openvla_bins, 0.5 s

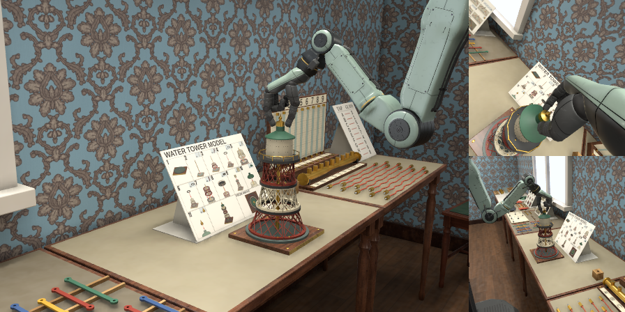R 138 -105 1484, -1 97 22, -93 -9 36, 15, tips 18 32 149, 23 78 150, 8 54 84, -14 50 75. Base. Camera 1348, 1 -98 -22

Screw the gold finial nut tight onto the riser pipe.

128 128 128 128 128 128 0 124 140 127 133 116 127 128 128 128 128 128 128 128 128 128
